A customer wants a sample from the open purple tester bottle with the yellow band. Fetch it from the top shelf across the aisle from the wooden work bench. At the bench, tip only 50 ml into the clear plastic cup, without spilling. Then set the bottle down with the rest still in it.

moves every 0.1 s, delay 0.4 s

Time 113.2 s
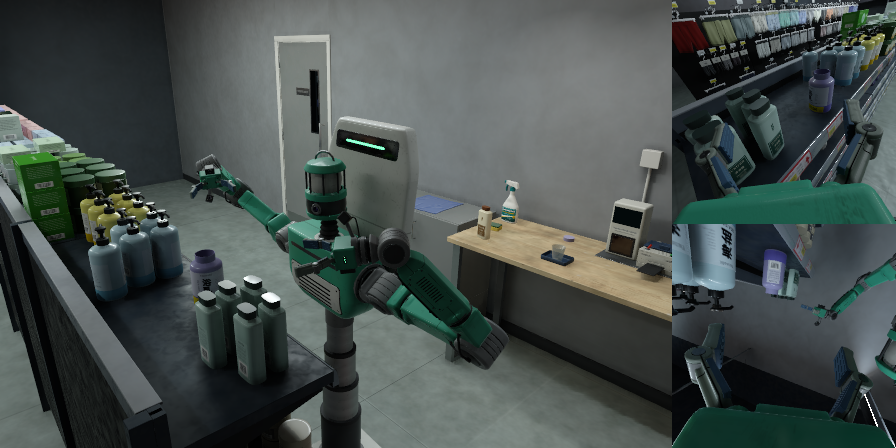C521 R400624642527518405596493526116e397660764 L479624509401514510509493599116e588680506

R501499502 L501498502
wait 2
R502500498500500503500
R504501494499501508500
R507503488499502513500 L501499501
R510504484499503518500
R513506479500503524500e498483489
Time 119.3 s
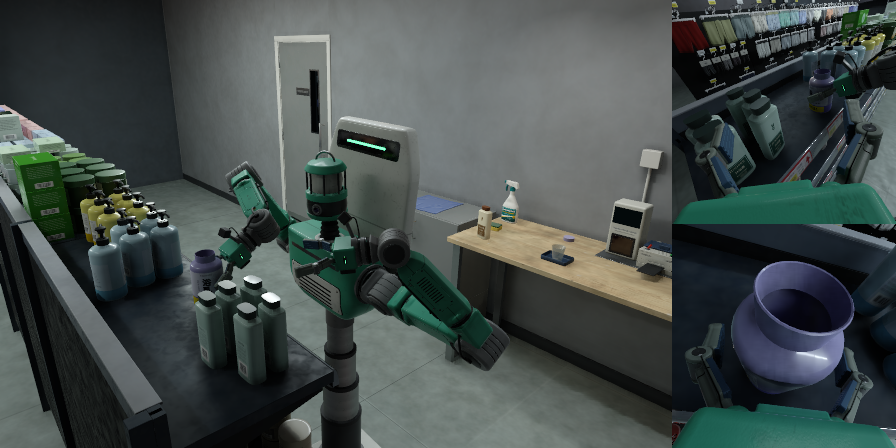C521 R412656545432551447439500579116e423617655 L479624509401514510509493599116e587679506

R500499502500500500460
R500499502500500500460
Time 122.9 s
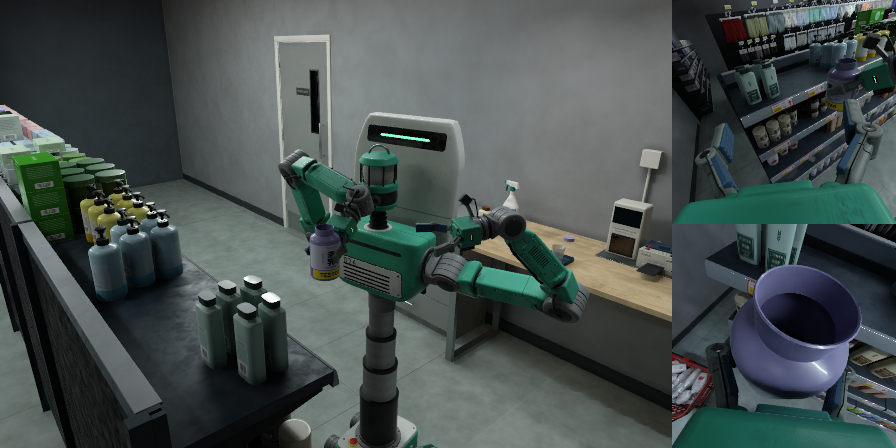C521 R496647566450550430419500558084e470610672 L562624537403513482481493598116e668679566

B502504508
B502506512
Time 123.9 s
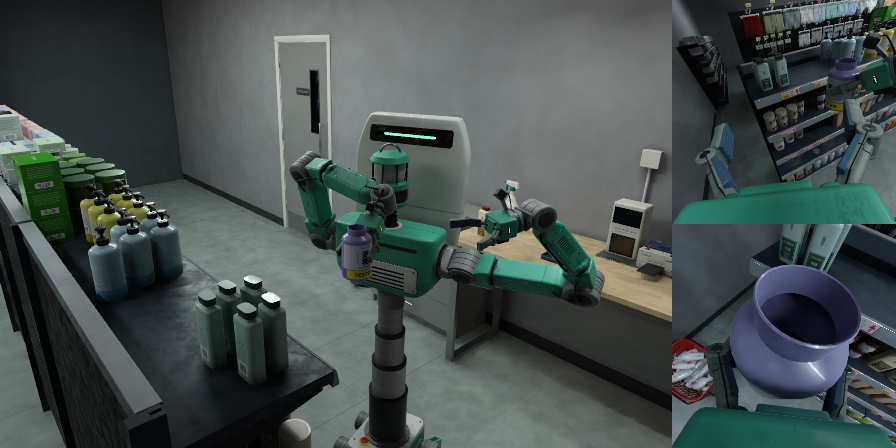C521 R516647560458550424412500548084e479610660 L585624539405514471470493595116e688680579

B503523550
B503526554
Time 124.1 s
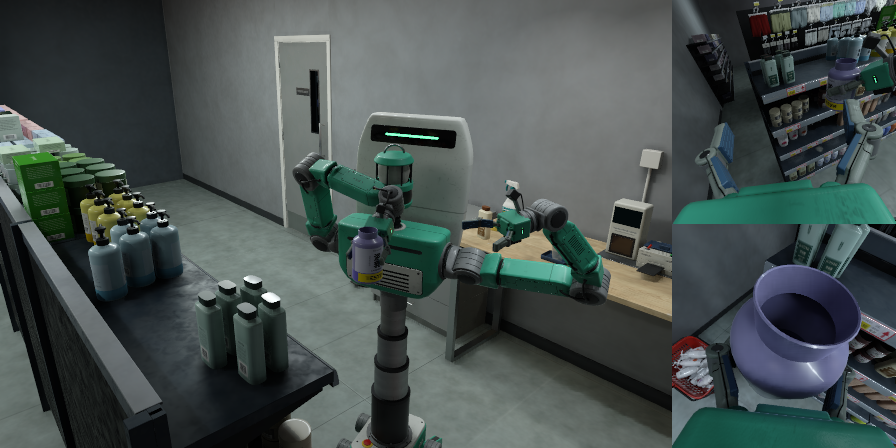C521 R525647556462550422410500544084e483610654 L594624538407514466465492593116e695680584

B503527557
B503528561
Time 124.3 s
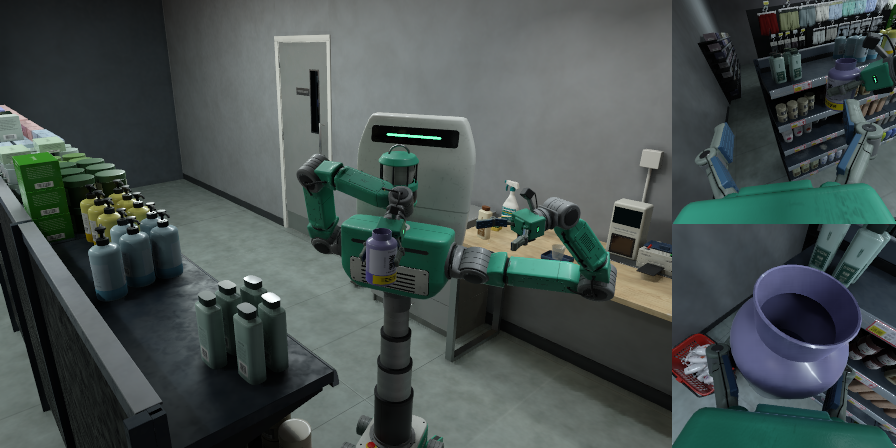C521 R535647552467550420408500538084e488610647 L605624539409514461459493591116e704680591

B503529564
B504531566
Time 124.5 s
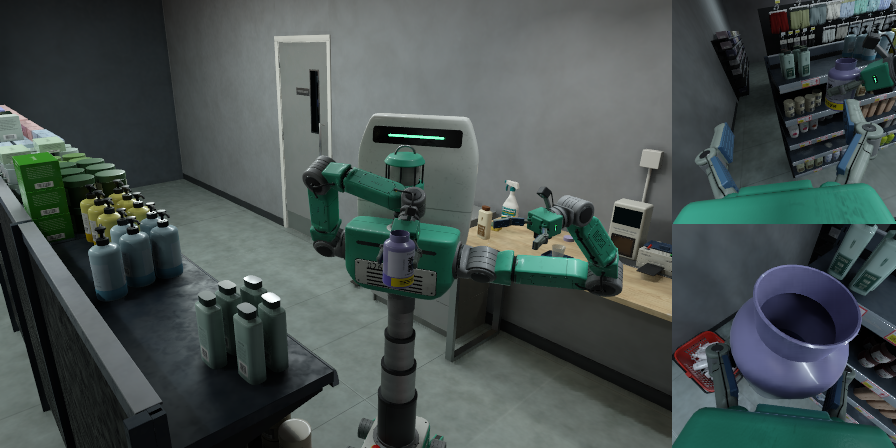C521 R548647548473550418405500531084e494610638 L619624540412514454453493588116e714680599

B504532570
B504534573
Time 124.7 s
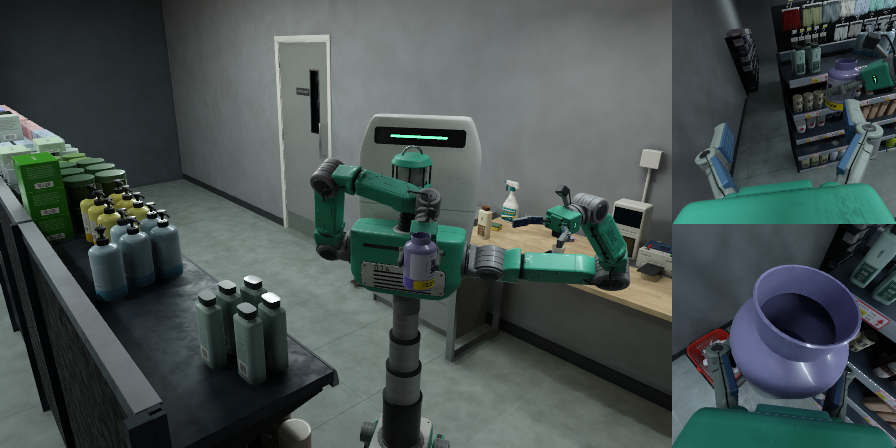C521 R563647544480550416403500523084e502610629 L634624542416514447446493584116e724680610

B503535575
B504537578
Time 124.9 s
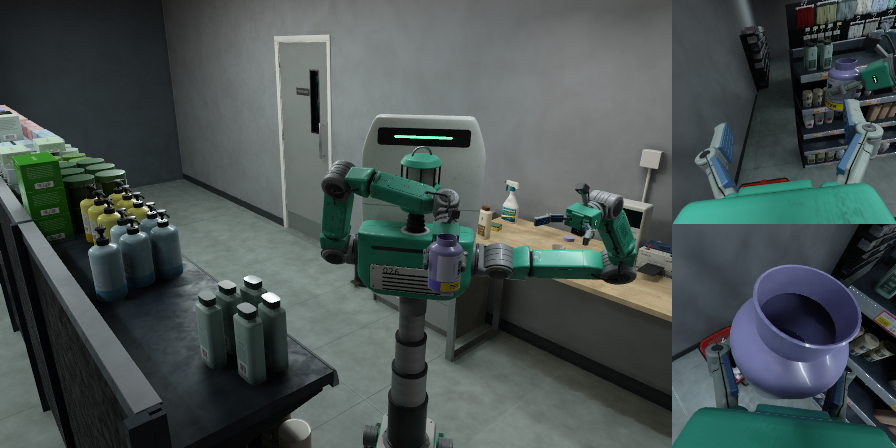C521 R580647542488550414401500514084e511610621 L651624546422513439438492578116e735680622

B503537580
B504538583
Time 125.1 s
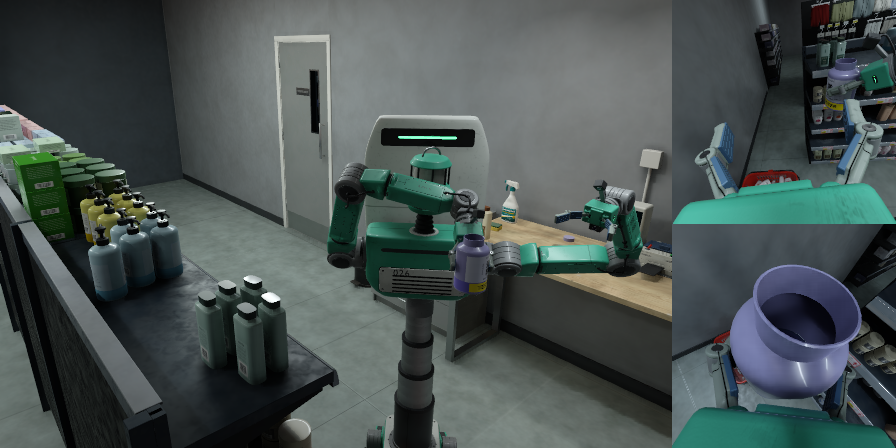C521 R598647541496550414400500504084e522610612 L669624552428514432430493571116e744680637

B503539584
B504540585
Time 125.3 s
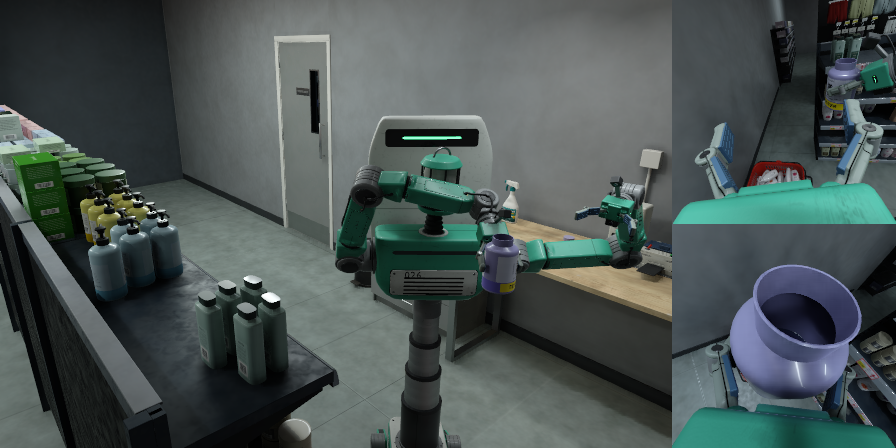C521 R618647542506550414400500493084e535610605 L687624561436514424423493564116e753680653

B504541587
B504541589
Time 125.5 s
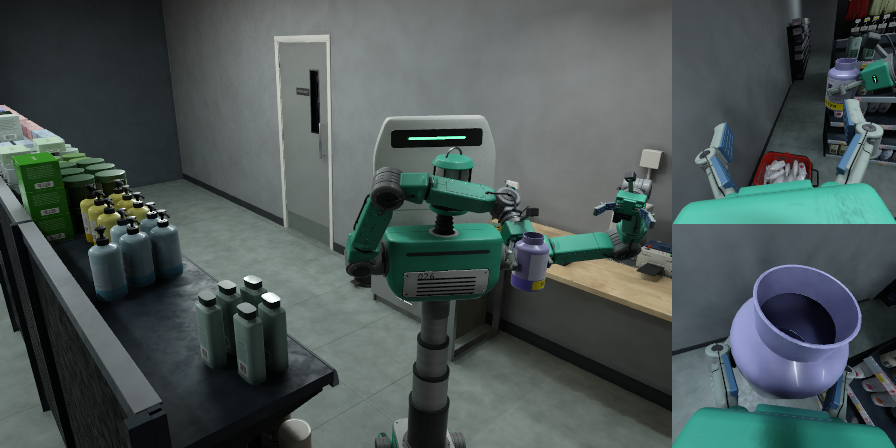C521 R639647545516550415402500482084e550610598 L706624572445514417416492554116e760680672

B503542590
B503542590
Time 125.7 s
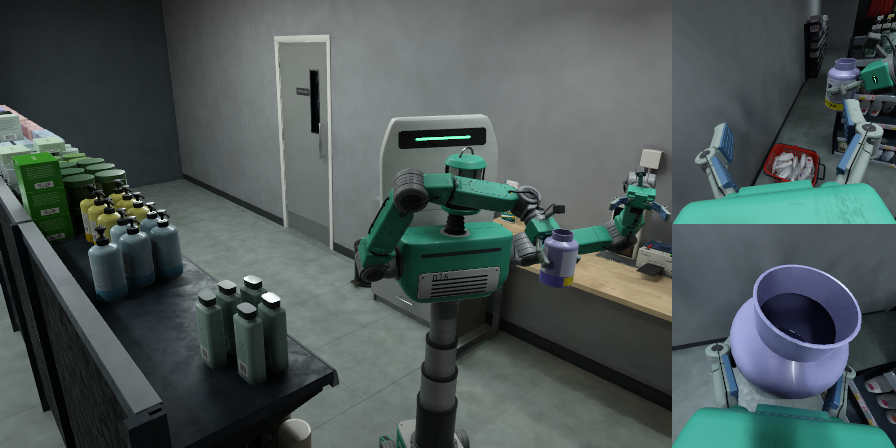C521 R661647552526550418405500470084e566610593 L723624586456514411410492543116e766680692

B504543592
B504543592
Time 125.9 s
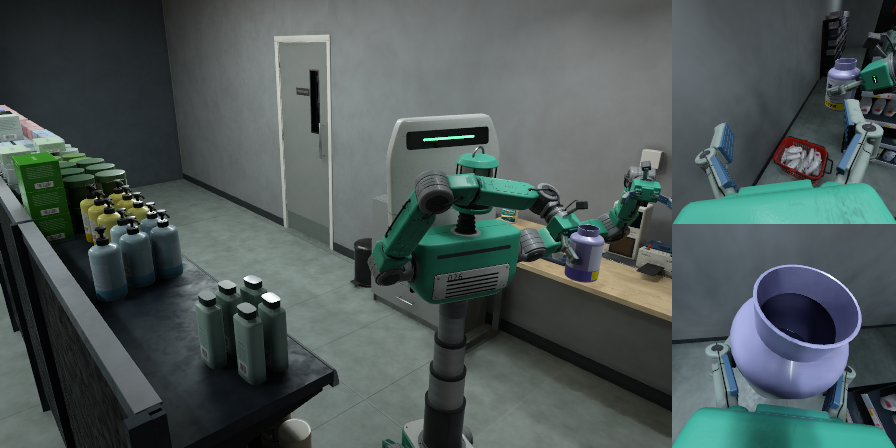C521 R682647561536550421409500458084e583610590 L740624603467514406405493532116e768680714

B504543592
B503543592
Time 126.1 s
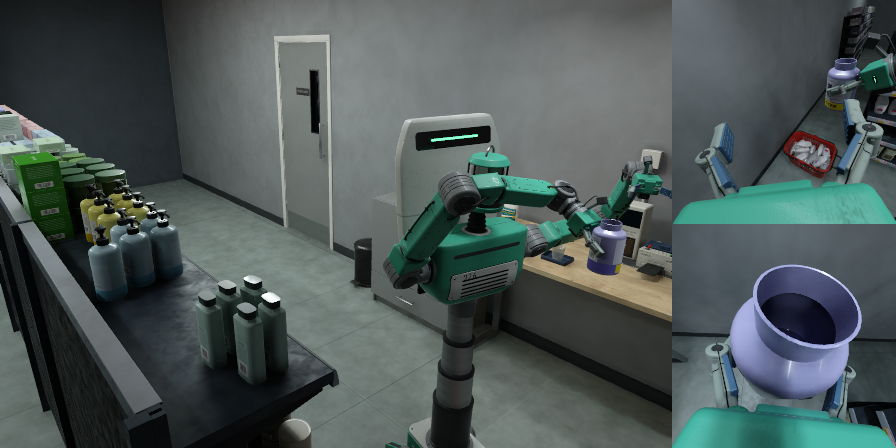C521 R703647573546550427415500447084e600610589 L754624622480514403402492519116e768680736

B504543593
B504543593
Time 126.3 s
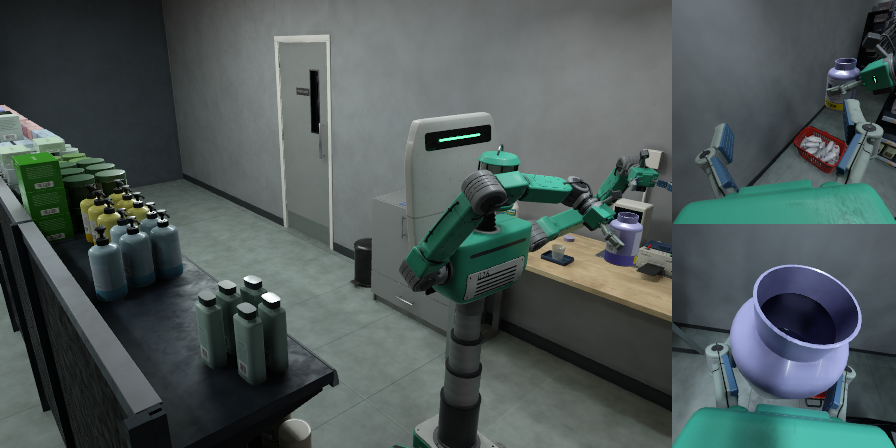C521 R722647588555550434423500436084e618610590 L766624644493513401400493506116e765680758

B504542592
B503542591
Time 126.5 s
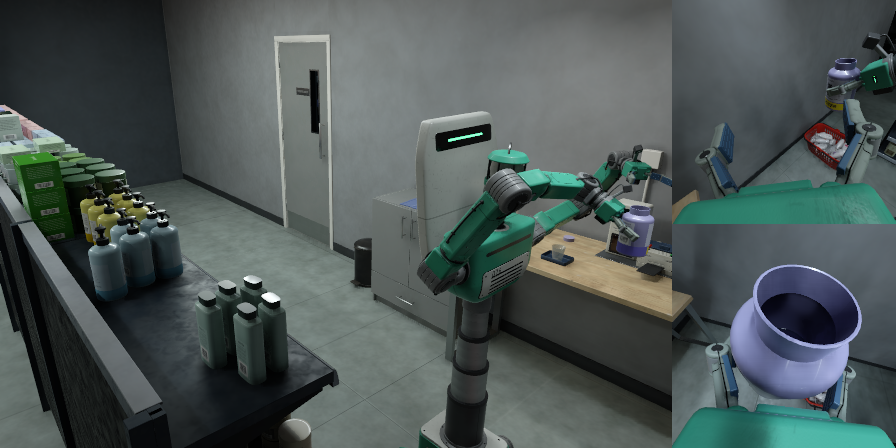C521 R739647606564550441432500426084e636610594 L776624667506514401401492493116e759680780

B503542590
B504541588
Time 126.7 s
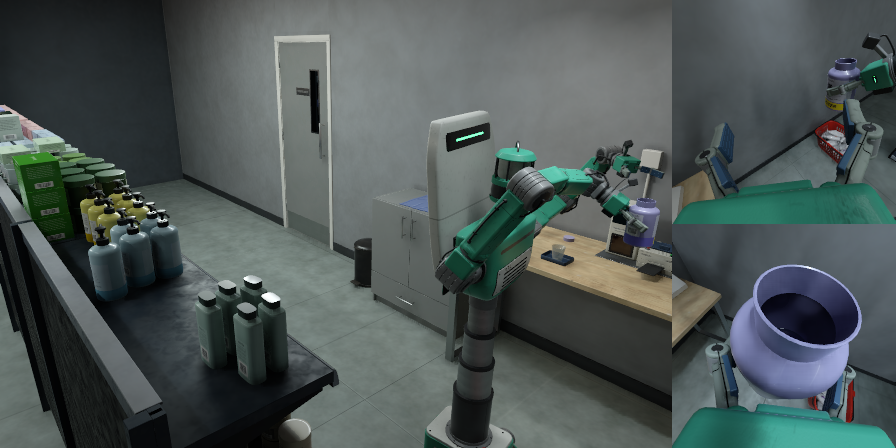C521 R753647626571550451443500418084e653610600 L782624691519513403402493480116e750680801

B504541588
B504540587
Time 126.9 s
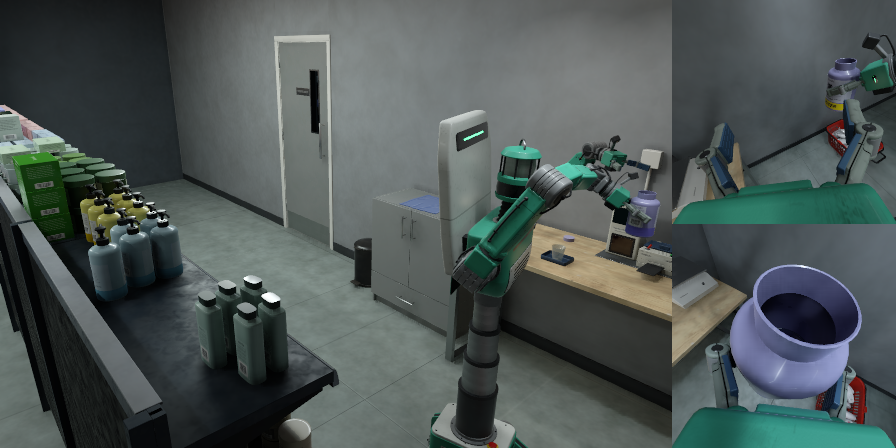C521 R765647647577550460454500411084e668610608 L785624716532514406406492467116e739680820

B503540585
B503538583
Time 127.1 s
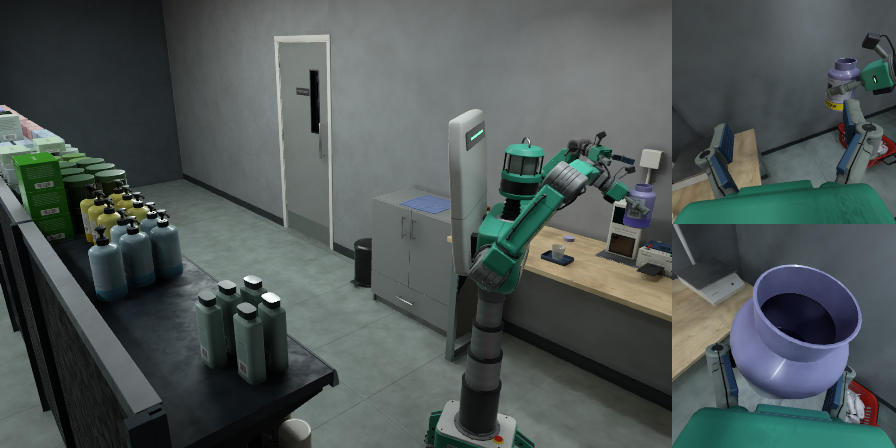C521 R773647669581550471466500406084e683610618 L784624739544514411411493455116e725680837

B503538581
B504536578
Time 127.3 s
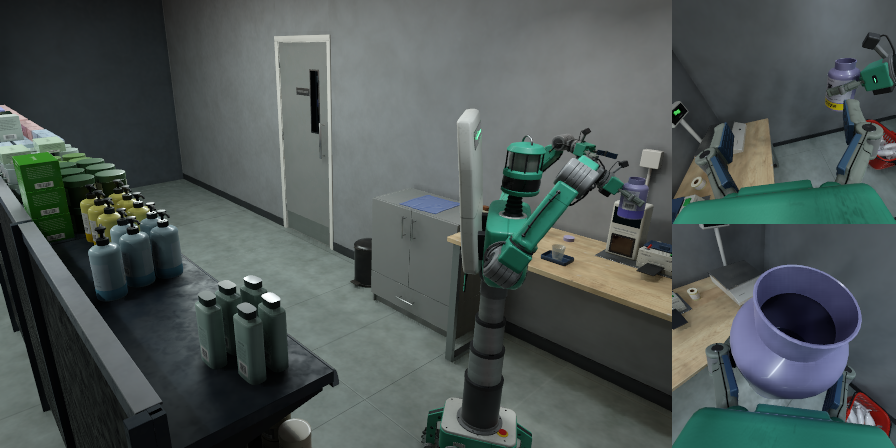C521 R779647691584550481478500402084e695610629 L780624763554514417417492444116e710679852

B504535576
B504534574
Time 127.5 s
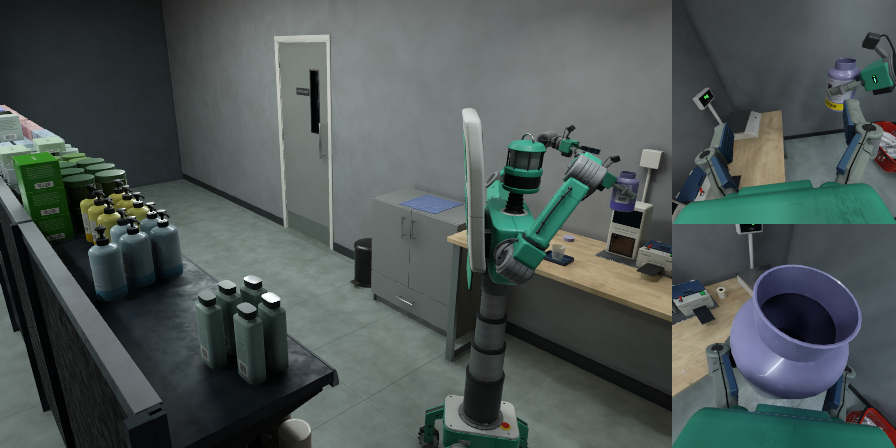C521 R782647713586550491490500400084e706610641 L774624784564514424425492435116e694679865

B503533571
B503531568
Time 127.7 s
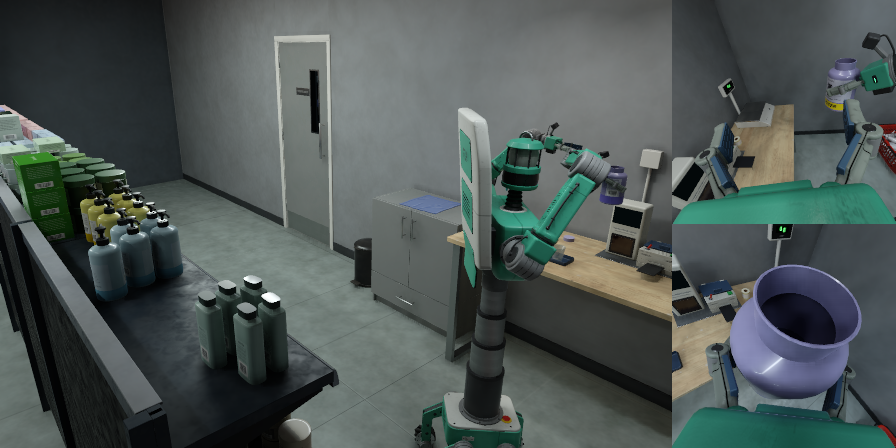C521 R781647735587550501502500400084e715610654 L766624805572513432433493426116e677679875

B503530564
B504529562
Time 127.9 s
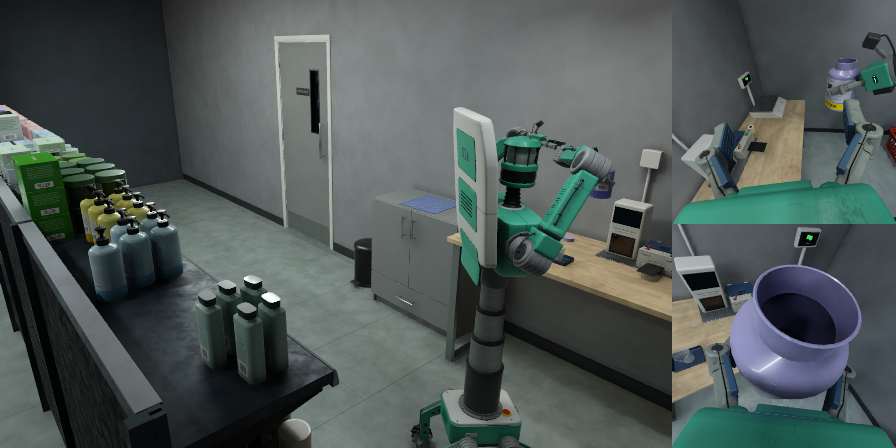C521 R779647754586550511513500401084e722610667 L756624822579513441441492420116e661679882

B503527558
B503525555
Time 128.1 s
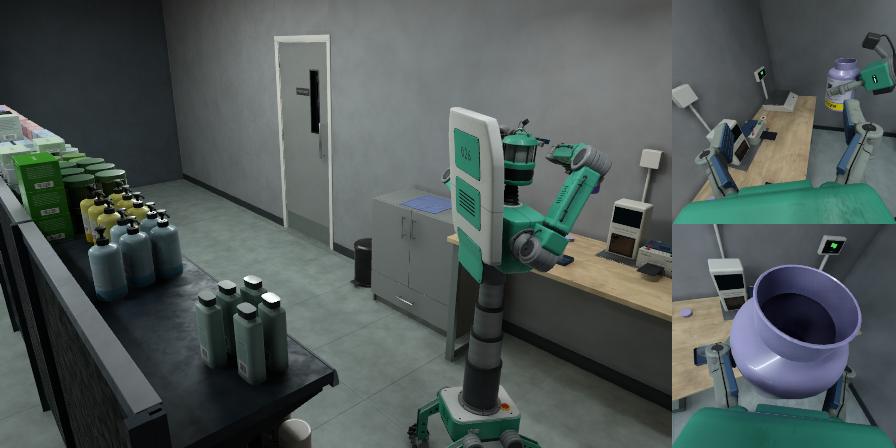C521 R775647772584550519522500403084e726610679 L746624837585514449449493414116e645679887

B503524551
B503522548
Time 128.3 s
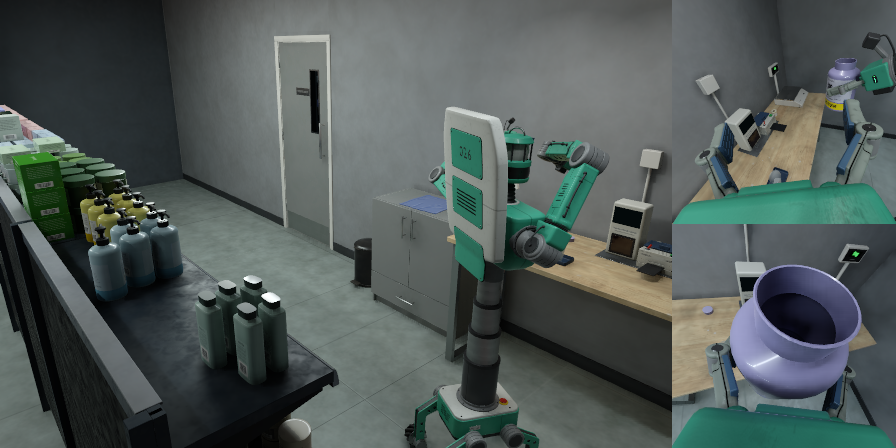C521 R770647788582550527531500405084e730610691 L734624850589513457458493410116e630679891

B502520543
B502518540
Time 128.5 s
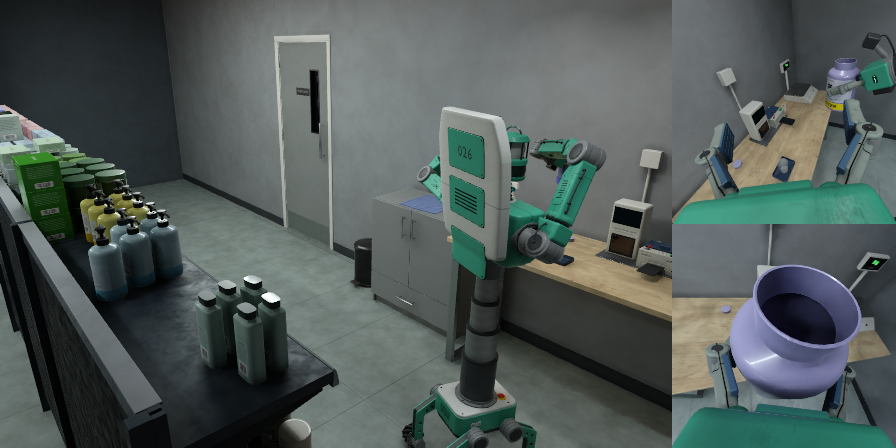C521 R764647803580550534539500408084e732610701 L724624862593514465465492407116e616679893

B503516536
B503514532
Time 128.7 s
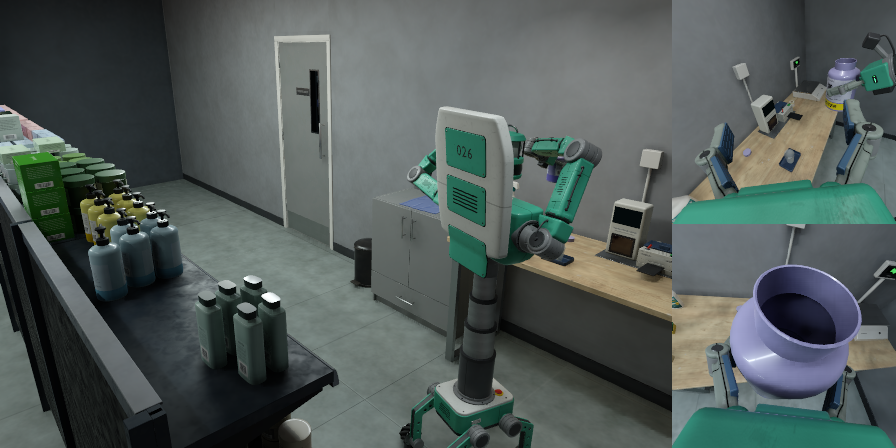C521 R758647814577550539546500411084e734610711 L713624870595513471472493404116e605679894

B502513527
B501511523
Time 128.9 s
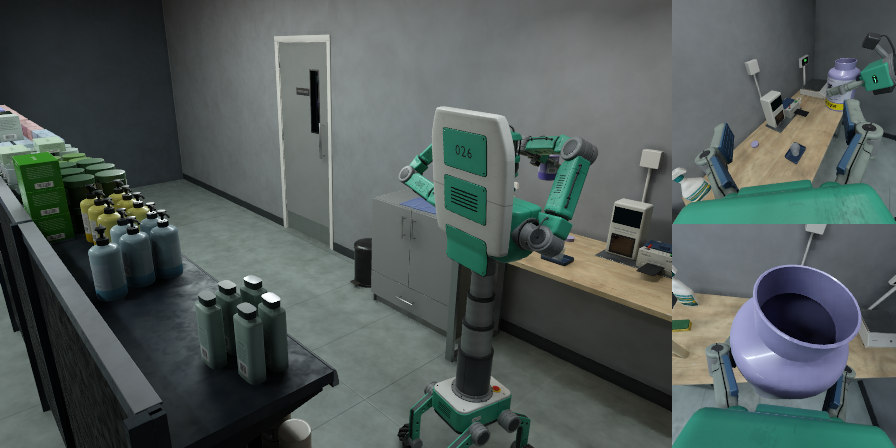C521 R752647824574550544551500414084e734610718 L704624877596513477478492403116e595679894

B501509519
B501507515
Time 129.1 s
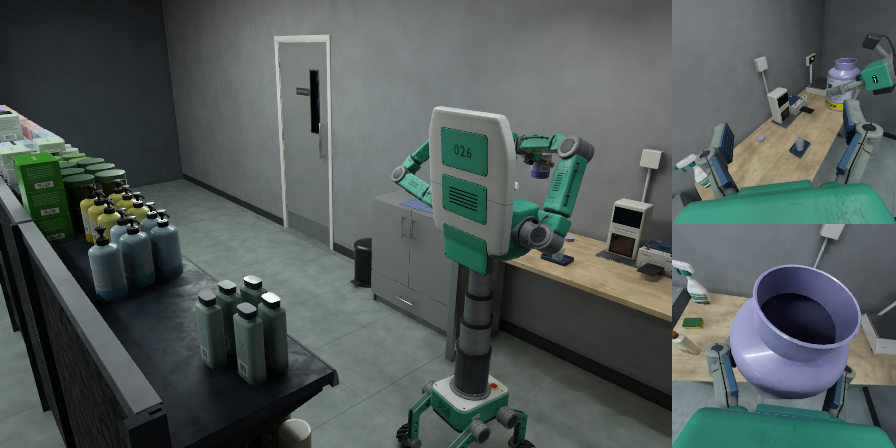C521 R747647831572550548555500417084e735610725 L696624882597513482483493402116e587679893

B501505510
B501503506
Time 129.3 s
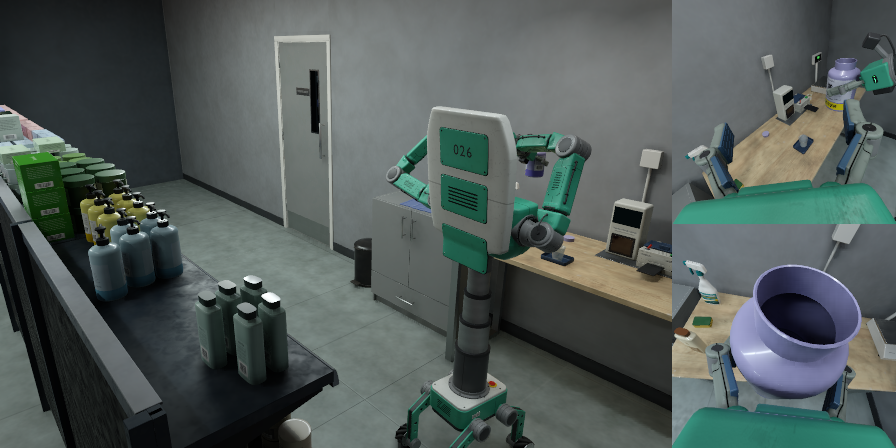C521 R743647837570550550558500419084e734610730 L691624885598514486487493401116e581679893

hold
hold
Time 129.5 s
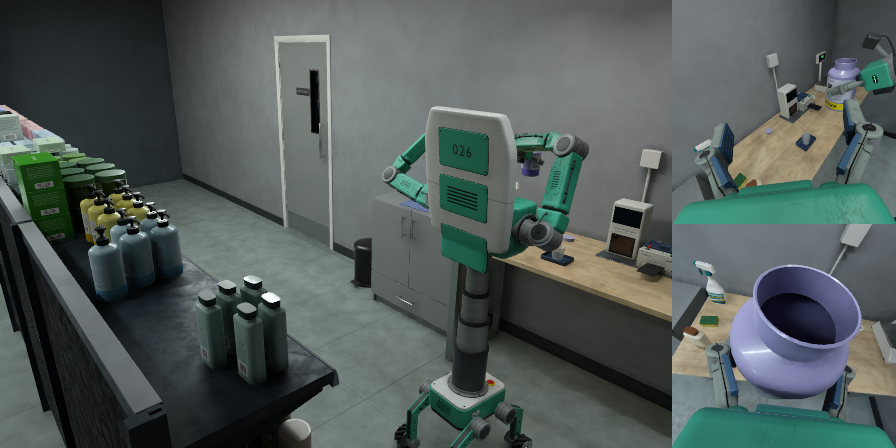C521 R740647841569550552561500420084e734610733 L686624888598513488489493401116e577679893

hold
hold
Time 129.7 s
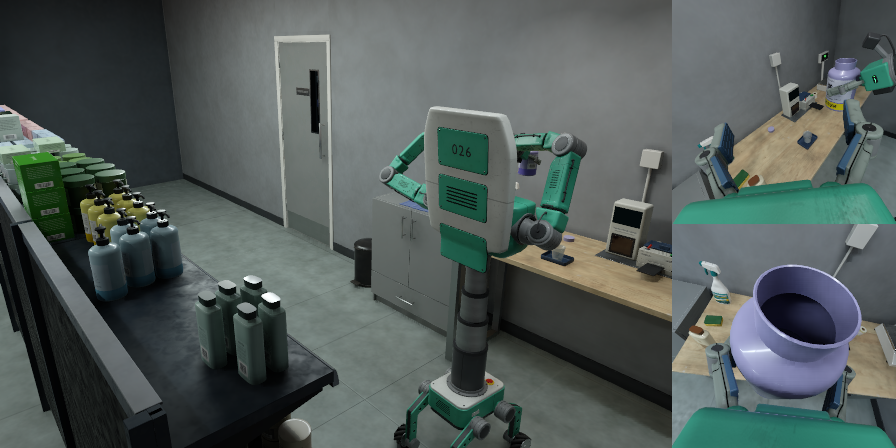C521 R738647843568550553562500421084e734610734 L684624889599513490491493401116e575679893

hold
hold
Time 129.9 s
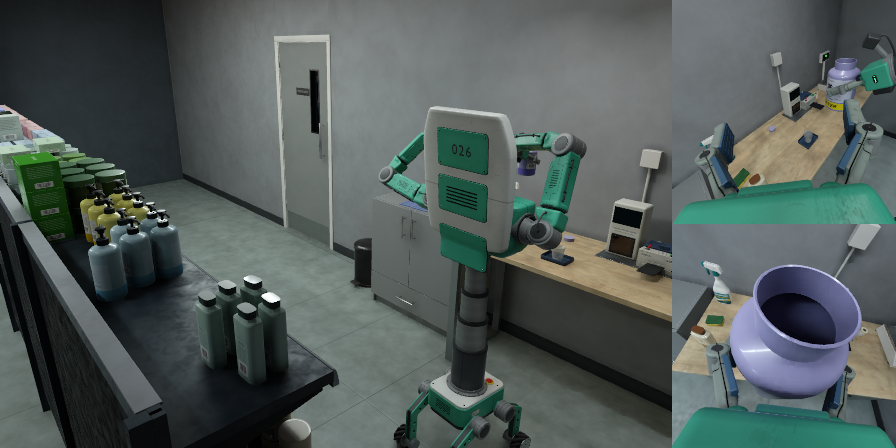C521 R738647843568550553562500421084e734610734 L684624889599514490491493401116e575679893

R499499498 L499500498
R499504498e498508505 L499505498e499509500
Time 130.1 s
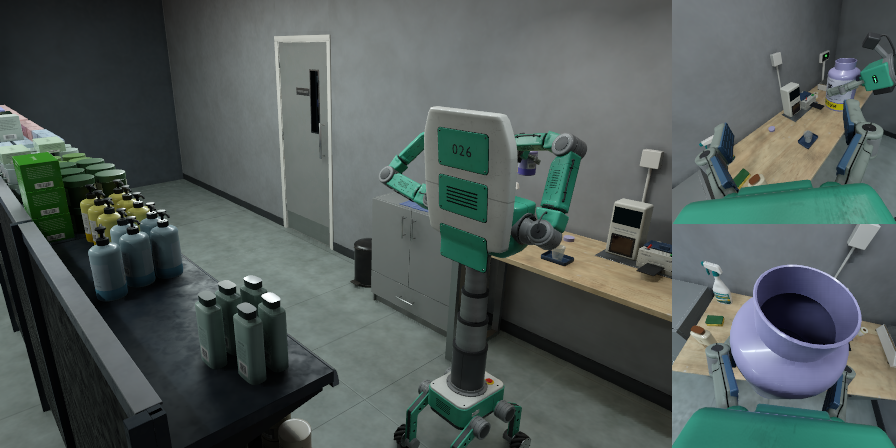C521 R738647842568550553562500421084e734610734 L684624889599514490491493401116e575679892

R499513497e498517504 L500513497e499517500
R499521498e498524505 L500521498e499524499
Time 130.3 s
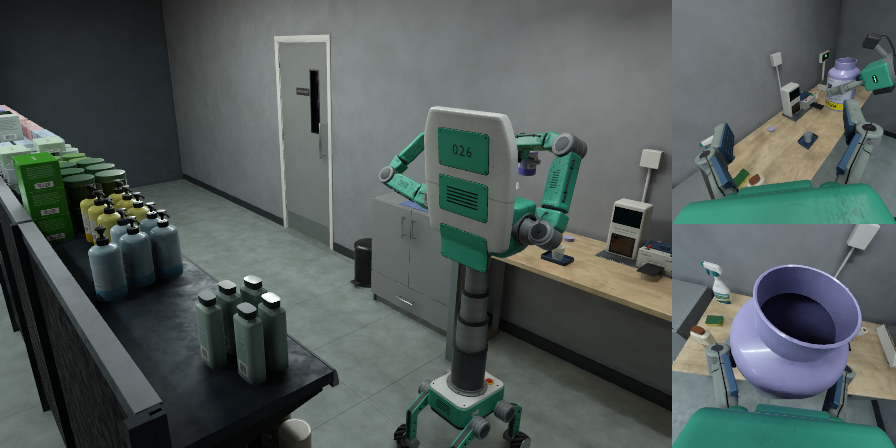C521 R738647843568550553562500421084e734610734 L684624889599514490491493401116e575679892

R500525498e498525505 L499524498e497527499
R500525498e499524505 L499526498e497528499
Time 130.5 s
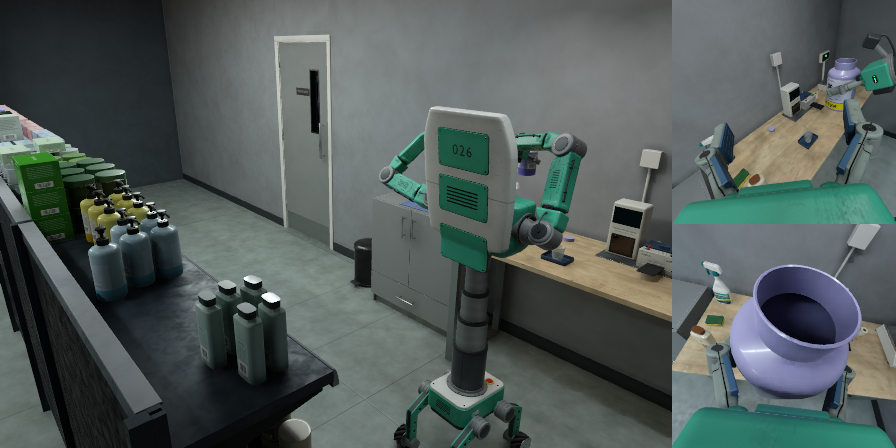C521 R738647843568550553562500421084e734611735 L684624889599514490491493401116e575680892

R499521497e499523504 L499522498e498525499
R499518497e498522504 L500519498e499523500
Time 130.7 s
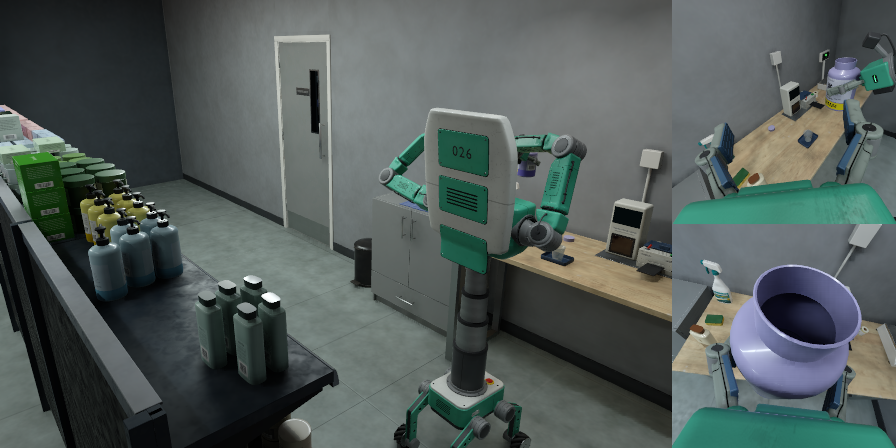C521 R738652843568550553562500421084e734615735 L684628889599514490491493401116e575685892

R499517497e498522504 L500517497e500522500
R500516498e498523504 L500517497e500521500
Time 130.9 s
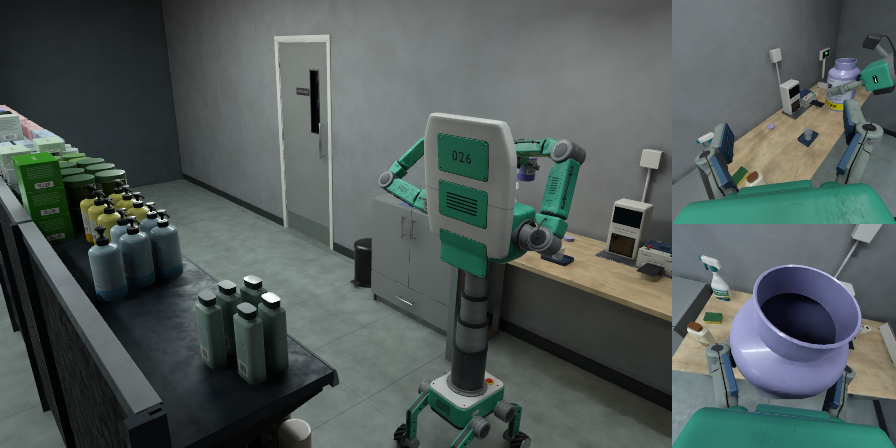C521 R738657843568550553562500421084e734620735 L684634889599514490491493401116e574690892

R500511498e498521503 L499511498e502517501
Re498513504 L499504498
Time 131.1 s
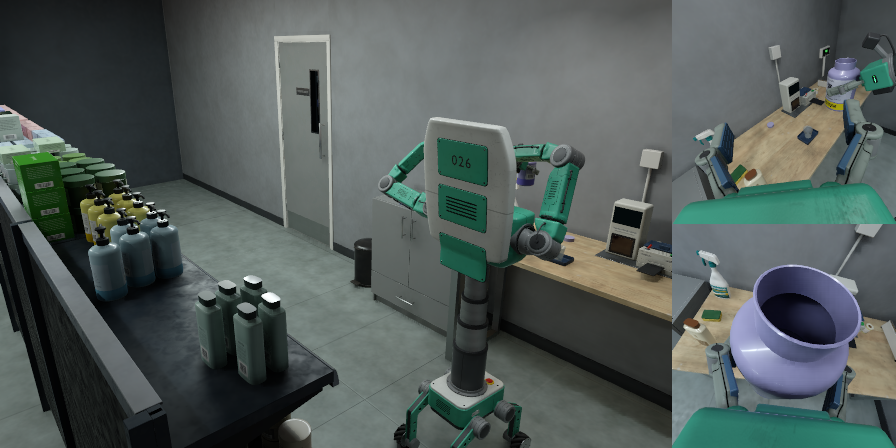C521 R738662843568550553562500421084e734625735 L684639889599513490491493401116e574695892

hold
R499497497
